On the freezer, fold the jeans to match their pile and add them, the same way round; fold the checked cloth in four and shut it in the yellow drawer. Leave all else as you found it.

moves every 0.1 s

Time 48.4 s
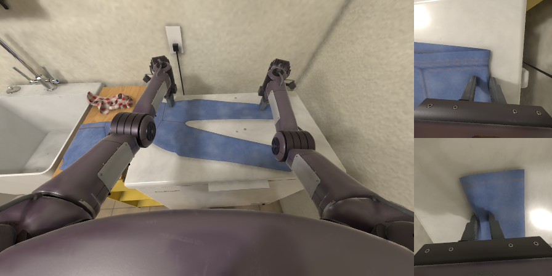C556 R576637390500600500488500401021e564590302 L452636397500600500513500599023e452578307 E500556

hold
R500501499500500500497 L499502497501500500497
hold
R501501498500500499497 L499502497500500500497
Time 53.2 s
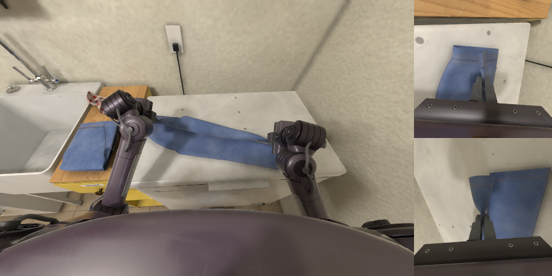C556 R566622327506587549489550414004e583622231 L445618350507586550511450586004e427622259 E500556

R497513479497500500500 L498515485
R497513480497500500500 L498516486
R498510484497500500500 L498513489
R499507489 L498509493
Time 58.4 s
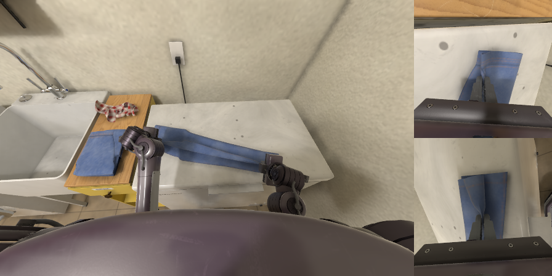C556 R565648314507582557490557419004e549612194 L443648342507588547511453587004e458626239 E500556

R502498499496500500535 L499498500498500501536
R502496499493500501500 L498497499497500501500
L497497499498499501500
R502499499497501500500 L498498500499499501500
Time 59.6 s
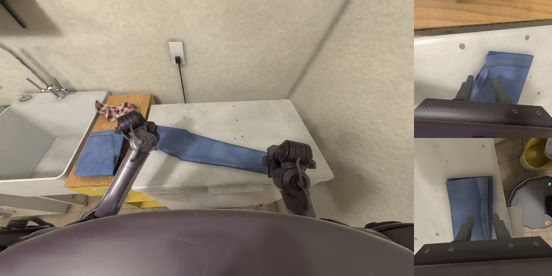C556 R564642307503598519487519403039e574621214 L442642336502598521513479597040e422622250 E500556

R500481495494500501500 L500481495
R500485500e494506516 L501485500502500499500
R499487504e459510511 L500487502503500500500
R500489502499500500500e437509509 L500489501502500500500
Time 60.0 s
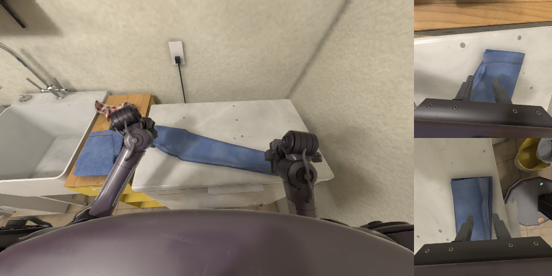C556 R564635308502599515487515402039e568624220 L441635336503597524513476596040e419621251 E500556

Re457504506
hold
L501499499
hold
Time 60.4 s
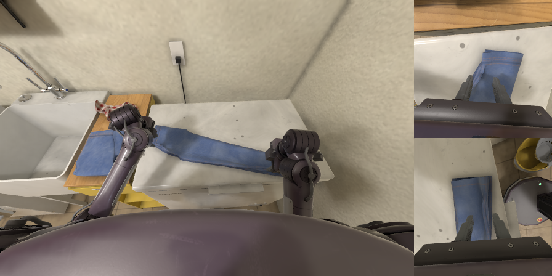C556 R565634308502599514487514402039e557625222 L442634336503597524513476596040e419621252 E500556

hold
hold
R500500500 L500500500
L501500501
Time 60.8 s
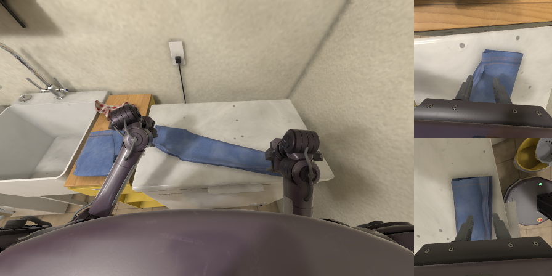C556 R565635308502599514487514402039e558625222 L442635336503597524513476596040e419621252 E500556

hold
hold
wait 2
R500500499 L500500499
Re499494498 Le502496497
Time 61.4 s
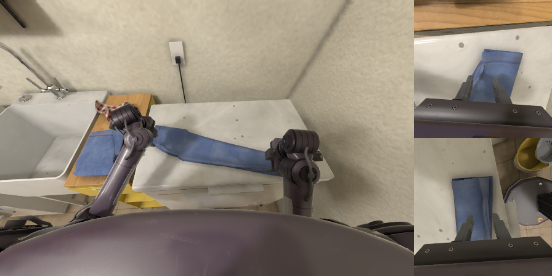C556 R565635308502599514487514402039e558626222 L442635336503597524513476596040e419621252 E500556

Re499488495 Le505492495
R500500499e499485494 L500500498e507490494
Re499484493 Le509490493
Re500481492 Le511488493
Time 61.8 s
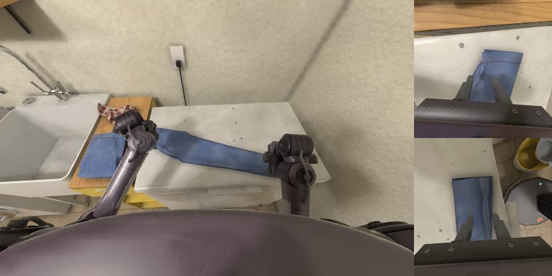C556 R564641308502599514487514402039e557626219 L442641336503597524513476596040e422623249 E500556

Re500479492 Le513487493
Re499478492 L500500499501500500500e514486493
Re499478493 Le516485493
Re500478494 Le518485493
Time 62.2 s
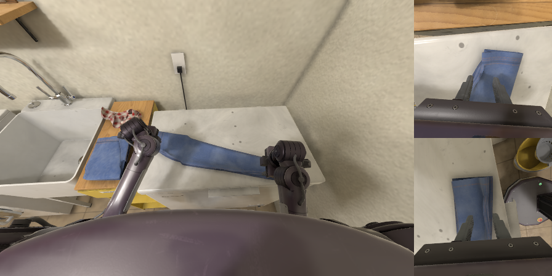C556 R565650308502599514487514402039e557625215 L442650336503597524513475596040e428626246 E500556

Re500478494 Le519485494
Re500478495 Le520484495
Re500480496 L501499499e519485496
Re500483497 Le518486497
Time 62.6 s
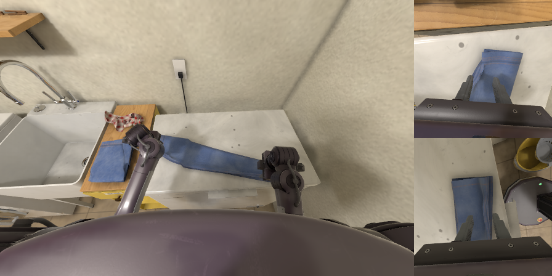C556 R564658308502599514487514402039e557623212 L442658336503597525513475596040e436627243 E500556

R500499499e500486499 L500499499e515489497
Re500490500 Le512491498
Le508493499
hold
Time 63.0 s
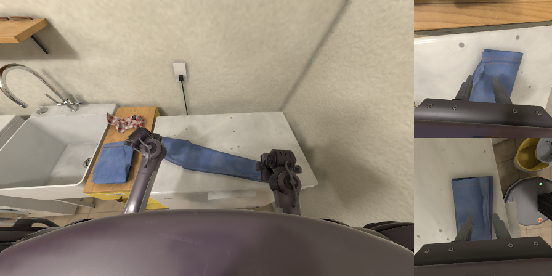C556 R564662308502599514487514402039e557622211 L442662336503597524513475596040e441627242 E500556

hold
hold
hold
hold
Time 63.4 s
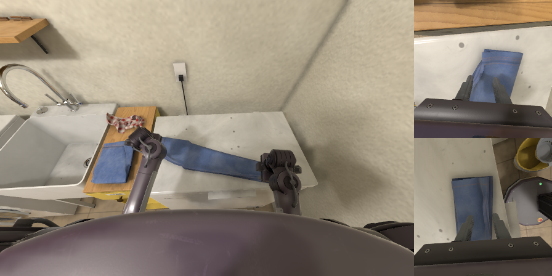C556 R564662308502599514487514402039e557622211 L442662336503597524513475596040e442627242 E500556

Re508500502
Re515500502
Re518500503
Re519500505
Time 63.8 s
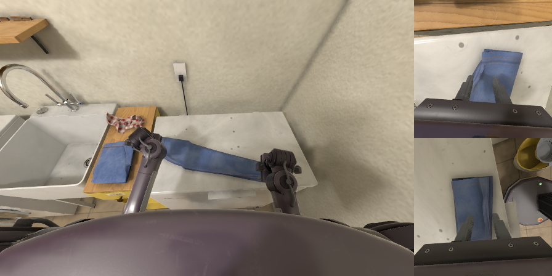C556 R564662308502599514487514402039e562622211 L442662336503597525513475596040e442627242 E500556

R500499499e520500507
Re519501509
Re519501510
Re520500512
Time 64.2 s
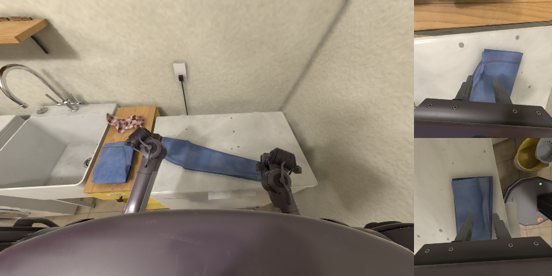C556 R564662308502599514487514402039e570622214 L442662336503597525513475596040e442627242 E500556

Re520500513
Re520499514
Re521499516
Re521498518 L500499499
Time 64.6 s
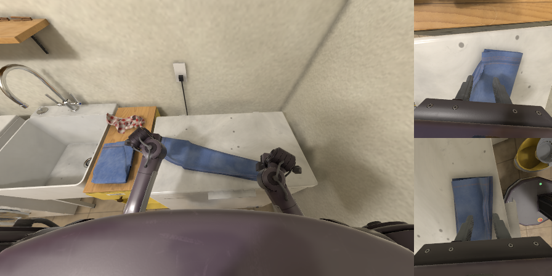C556 R564662308502599514487514402039e579622219 L442662336503597525513475596040e442627242 E500556

Re522497519
R501499499500499500516e517497516 L499499500500501500520
R503500500500495499500e501500504 L498500502500505501500
R505500502500490499500e484504493 L496500504500510502500
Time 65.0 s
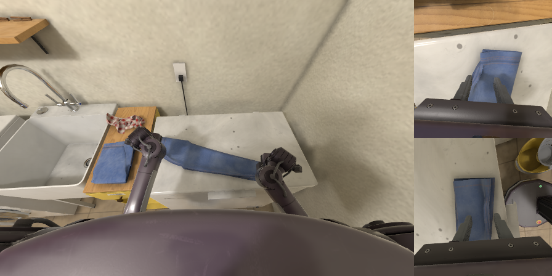C556 R565663308502599514493515401052e585621224 L441662337503597524518476595051e442627242 E500556

R507501502501486499500e476506490 L493501506500514502500
R509501503502483498500e476506492 L492502508500517502500
R510502503502482497500 L493502508500518503500
R510502504502482498500 L494501508501518503500
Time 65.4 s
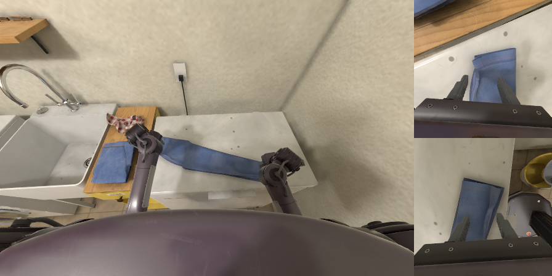C556 R570663310501599517519517403055e574623220 L438663341506597523543477587060e446627245 E500556

R509502503501482498500 L494501508501518503500
R509502503501482497500 L494502507500518503500
R509502503502482497500 L494502507500518503500
R508502502502482498500 L495502507501517503500
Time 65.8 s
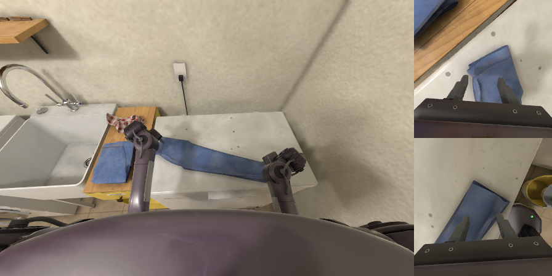C556 R573664312499598519545518413055e564625220 L436664345508597521566479572060e449626248 E500556

R507502502502482498500 L495502506501517503500
R506502502502482498500 L496501506500518503500
R506502502502482498500 L496502505500518503500
R506502502501482497500 L497502505501518503500
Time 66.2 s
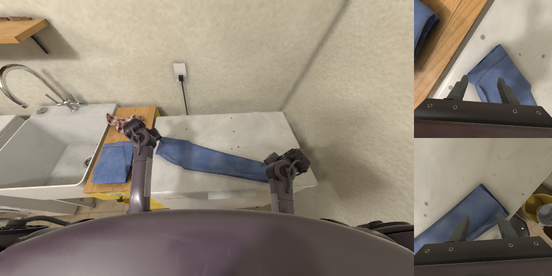C556 R576666313496598521568518429055e553625221 L434666347509598520584482551060e450626251 E500556

R506502502501482497500 L498502505501518503500
R506503501501482499500 L498503505500518502500
R506505501501482500500 L498505506500518501500
R507506502501481500500e492501516 L499506508500518500500
